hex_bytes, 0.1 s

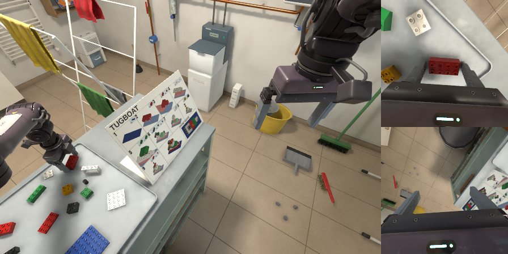R 205 278 261, 0 100 0, -100 0 -4, 110. L -520 677 399, 0 100 0, -5 0 100, 77. Base. Camera 702, 0 75 66, 100 0 0

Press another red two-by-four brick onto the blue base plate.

8008008008008008000008007F47FF8008008004BC800800800
